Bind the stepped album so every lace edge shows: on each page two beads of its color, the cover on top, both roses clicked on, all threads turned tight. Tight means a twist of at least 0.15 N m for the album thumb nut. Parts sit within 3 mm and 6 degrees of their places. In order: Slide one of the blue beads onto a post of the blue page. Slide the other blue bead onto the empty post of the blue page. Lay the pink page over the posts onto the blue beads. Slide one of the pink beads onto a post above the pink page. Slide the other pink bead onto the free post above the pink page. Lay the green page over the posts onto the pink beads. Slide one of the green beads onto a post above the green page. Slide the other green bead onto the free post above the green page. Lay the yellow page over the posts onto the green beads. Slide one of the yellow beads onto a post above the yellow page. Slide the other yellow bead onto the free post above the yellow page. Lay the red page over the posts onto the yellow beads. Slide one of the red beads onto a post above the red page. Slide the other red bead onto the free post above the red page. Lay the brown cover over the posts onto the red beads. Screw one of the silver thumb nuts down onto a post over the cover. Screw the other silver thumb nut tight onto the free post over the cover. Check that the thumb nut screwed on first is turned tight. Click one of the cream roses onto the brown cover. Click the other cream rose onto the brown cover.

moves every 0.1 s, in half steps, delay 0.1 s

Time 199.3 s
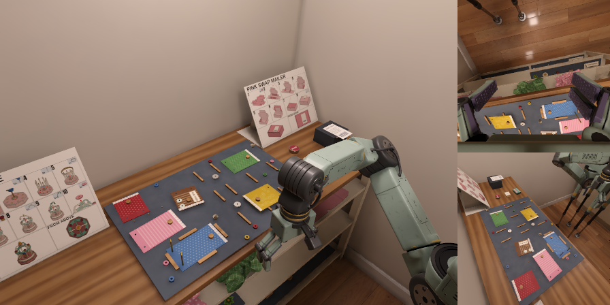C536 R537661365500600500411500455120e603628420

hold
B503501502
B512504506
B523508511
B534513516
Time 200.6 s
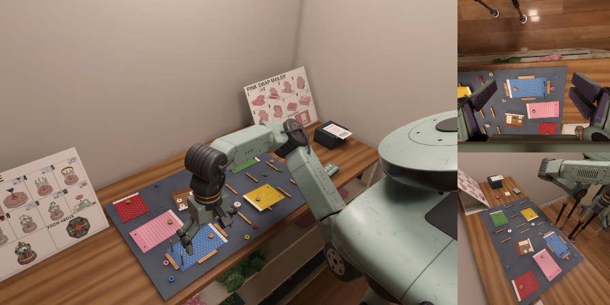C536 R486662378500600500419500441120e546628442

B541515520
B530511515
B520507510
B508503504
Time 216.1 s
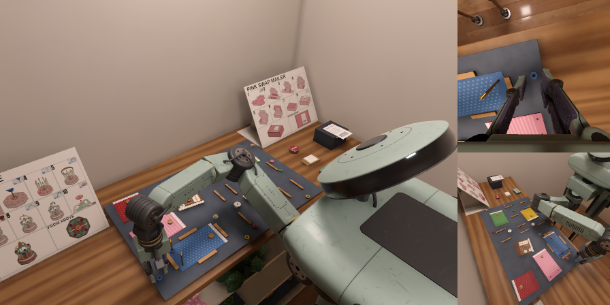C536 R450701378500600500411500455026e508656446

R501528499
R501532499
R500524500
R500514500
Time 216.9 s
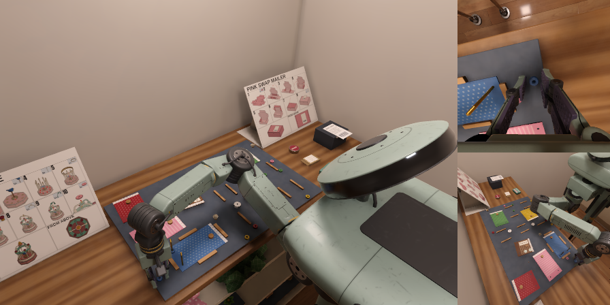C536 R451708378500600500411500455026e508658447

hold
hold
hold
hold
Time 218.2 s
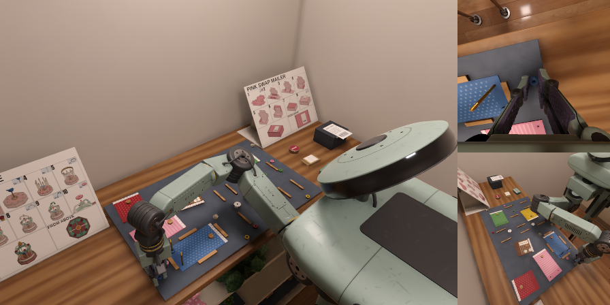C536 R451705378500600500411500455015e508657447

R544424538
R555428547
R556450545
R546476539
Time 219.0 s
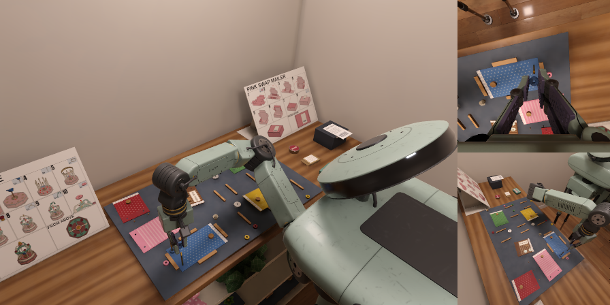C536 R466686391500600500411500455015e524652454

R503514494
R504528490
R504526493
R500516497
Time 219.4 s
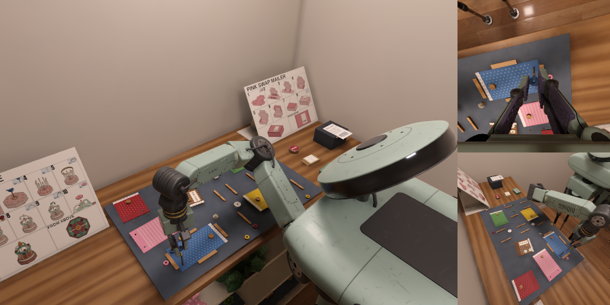C536 R466690390500600500411500455015e524653455

R500512500
R500518500
R500534500
R500550500
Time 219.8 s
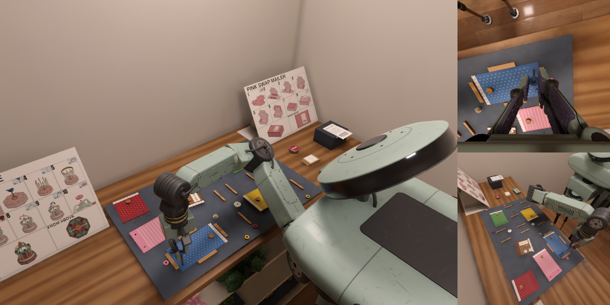C536 R466694390500600500411500455015e524655456

R500558500
R500556500
R500540500
R500516500499500501511
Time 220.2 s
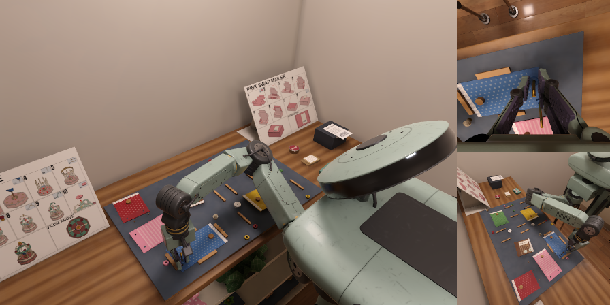C536 R466705390500600500411500455015e523660458

R500506500
hold
hold
hold
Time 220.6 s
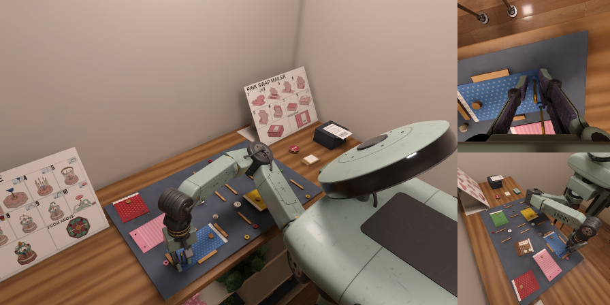C536 R467706390499600499411499455025e524661458

hold
hold
R500496500
R499484501501500499503
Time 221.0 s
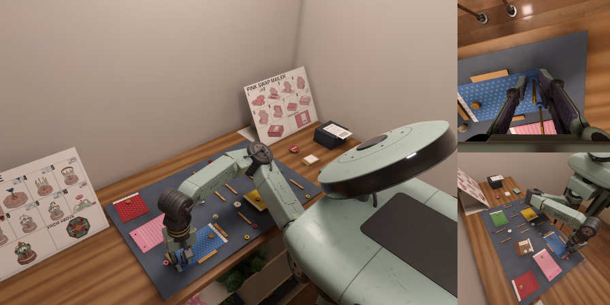C536 R466706390499600499411499455025e524660458

R498456509501496499500
R494432519501494501500
R487418532501490501500
R484420545503488500500
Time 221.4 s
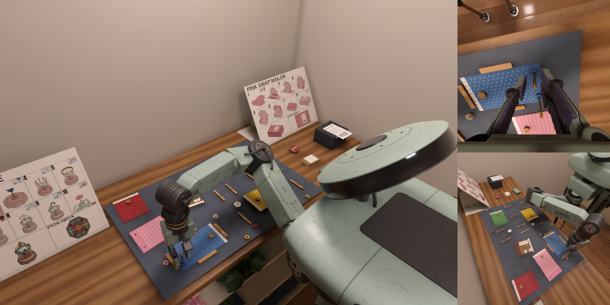C536 R465696393499600500412499452026e525656457

R476456565503486500500
R468496582501486501500
R466526591501486501500e521526522
R466538591504486501500e532506515
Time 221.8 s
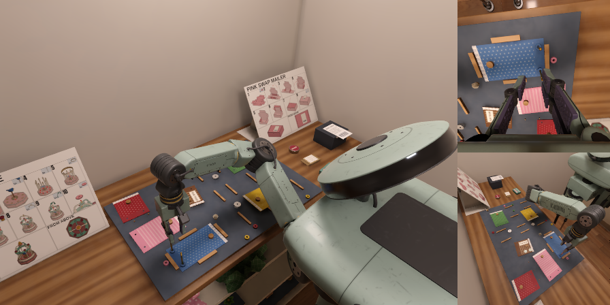C536 R460688405499600501417499444029e527657458

R467540586504488501500e526506513
R469540585503488503500e519520515
R474536571503490503500
R480526552
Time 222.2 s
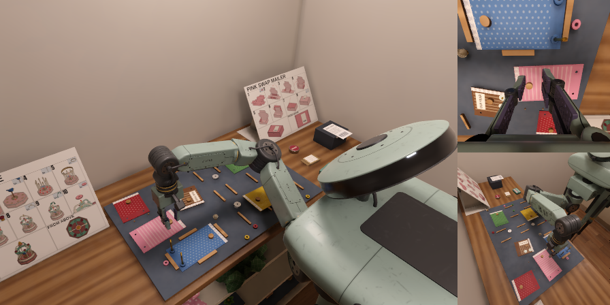C536 R453696424498600502423500437029e532661462

R489512527501498501500
hold
R500502500
hold
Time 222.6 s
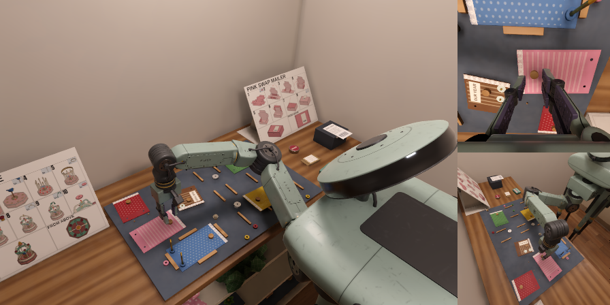C536 R451700431497600503424500434029e533663463

R500504500
R500516500501500501500
R500532497503500503500
R499534499
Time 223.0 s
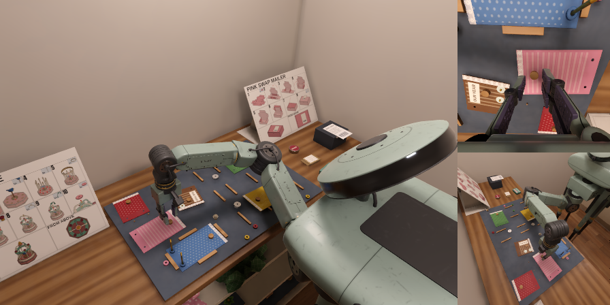C536 R451701431497600503424500434029e533664463

R500526500
R500516500
R500510500
hold
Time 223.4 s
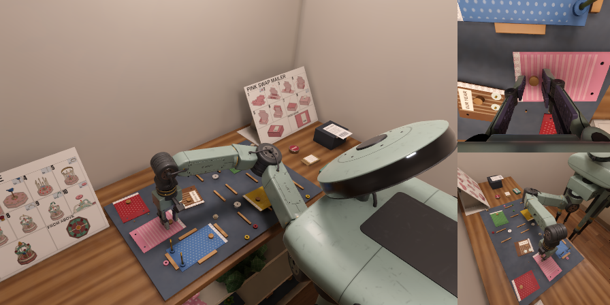C536 R450706431496600504424500435029e533666464

R500508500500498500490
R500508500500498500490
R500508500499500499490
R500508500499500499490
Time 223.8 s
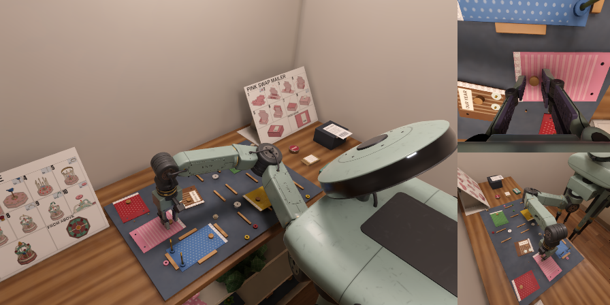C536 R451706431495600505425500434025e533666464

R499508499500500500488
hold
hold
hold
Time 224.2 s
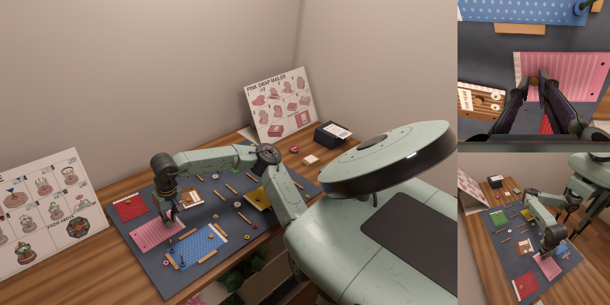C536 R450707431496600505425500434016e533666464

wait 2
R501492501499500499490
R503474500
R511446497
R527432492499500499500
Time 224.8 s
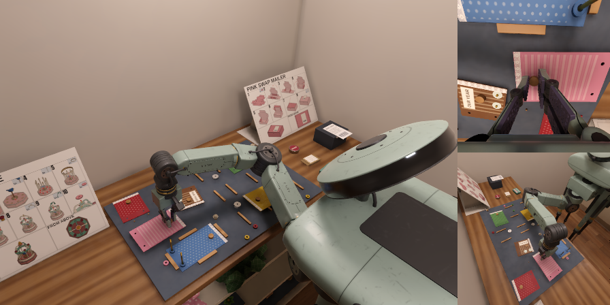C536 R451703431496600504425500434015e534663463

R553436486497502497500
R575452479
R592470476497504497500
R601486473496504496500
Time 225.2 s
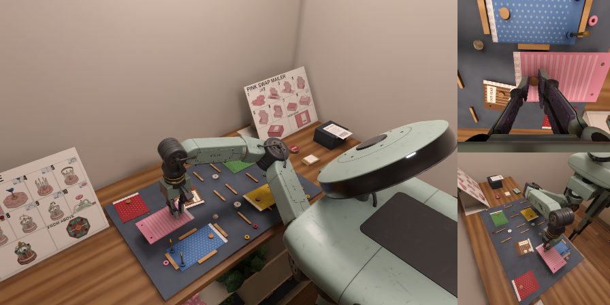C536 R464690427496600503424499435015e544659464

R601496473496502496500e585478502
R598500473497502494500e589474497
R582500478497502494500e566490498
R560502484
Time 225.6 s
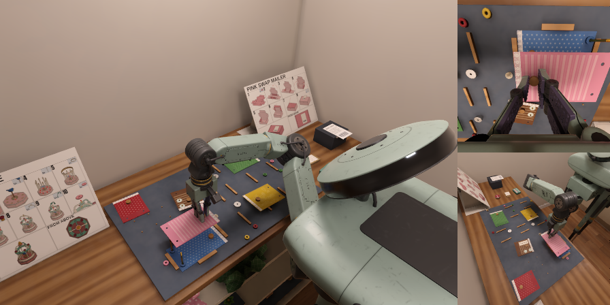C536 R485689422498600502423500437015e561655465

R532502491
R511502497
R501502499499500499500
hold
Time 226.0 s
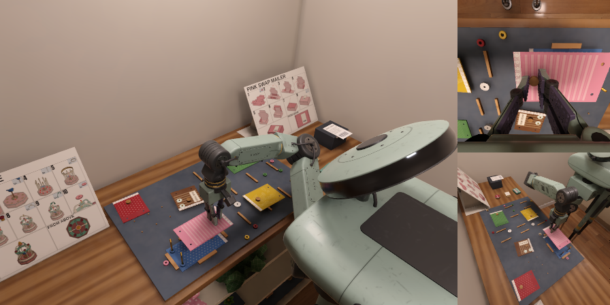C536 R491689420500600501422500437015e564656465

R497500497
R479498484
R465496471
R468500473
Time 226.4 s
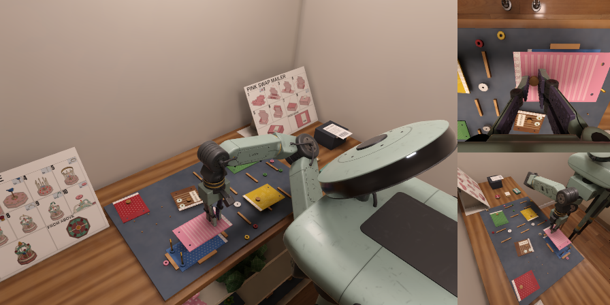C536 R489689418500600500422500437015e562655465

R476506481
R490508491
R497508497
R500508500499500501500
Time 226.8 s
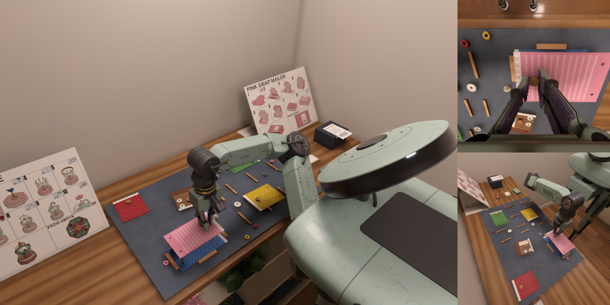C536 R484690414500600500422500437015e555653464

R500510500
R500512500
R500518500
R500530500
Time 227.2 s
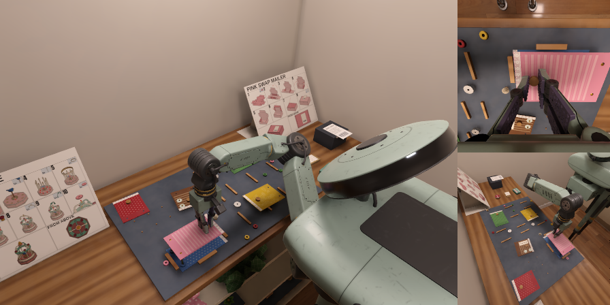C536 R484692414500600500422500437015e556655464

R500542500
R500546500
R500546500
R500530500
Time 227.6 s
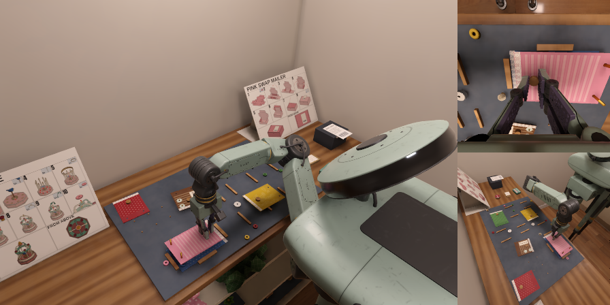C536 R484701414500600499422500437015e556658466

R500514500500500500511e503498500
R500504500
hold
hold
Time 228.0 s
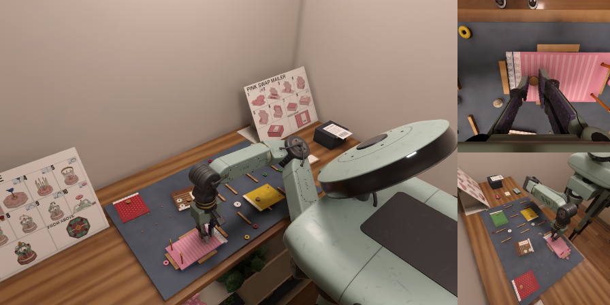C536 R484705414500600500422500437022e556659466

hold
hold
R501490501
R503476506500502500497
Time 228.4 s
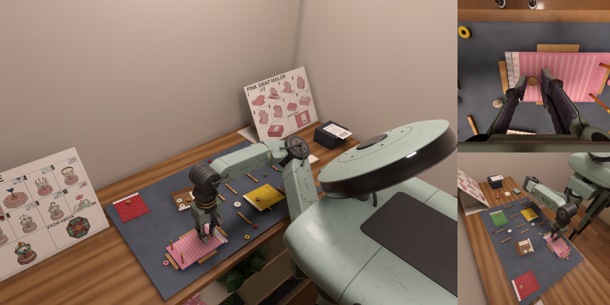C536 R484705414500600500423500437026e556659466

R515472528500514500500
R534476552500524500500
R544488570500530500500
R547496576500536500500
